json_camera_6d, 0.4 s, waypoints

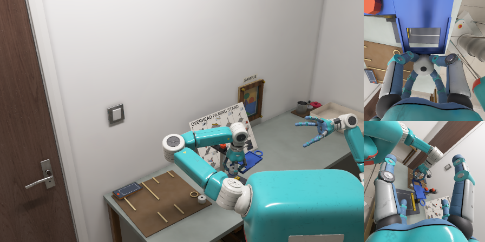R 557 49 1681, -95 22 -22, -30 -45 84, 126, tips 0 -73 123, 72 0 123, 0 72 123, -72 0 123. L 241 225 1746, -2 82 58, 100 3 0, 31, tips 0 21 121, 23 0 122, 0 -24 122, -22 0 121. Base. Camera 1253, -3 -88 -47
{"right": {"position": [0.557, 0.049, 1.681], "rotation": [-0.088, -0.864, -0.496, -0.297, -0.452, 0.841], "gripper": 0.126, "thumb": [0.000, -0.073, 0.123], "index": [0.072, 0.000, 0.123], "middle": [0.000, 0.072, 0.123], "ring": [-0.072, 0.000, 0.123]}, "left": {"position": [0.241, 0.225, 1.746], "rotation": [0.019, -0.576, 0.817, 1.000, 0.028, -0.004], "gripper": 0.031, "thumb": [0.000, 0.021, 0.121], "index": [0.023, 0.000, 0.122], "middle": [0.000, -0.024, 0.122], "ring": [-0.022, 0.000, 0.121]}, "base": [0.000, 0.000, 0.000]}

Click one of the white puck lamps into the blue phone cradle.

{"right": {"position": [0.557, 0.048, 1.683], "rotation": [-0.089, -0.864, -0.495, -0.297, -0.451, 0.842], "gripper": 0.126, "thumb": [0.000, -0.073, 0.123], "index": [0.072, 0.000, 0.123], "middle": [0.000, 0.072, 0.123], "ring": [-0.072, 0.000, 0.123]}, "left": {"position": [0.241, 0.217, 1.748], "rotation": [0.013, -0.526, 0.850, 1.000, 0.017, -0.005], "gripper": 0.017, "thumb": [0.000, -0.011, 0.099], "index": [-0.020, 0.000, 0.085], "middle": [0.000, 0.020, 0.085], "ring": [0.020, 0.000, 0.086]}, "base": [0.000, 0.000, 0.000]}
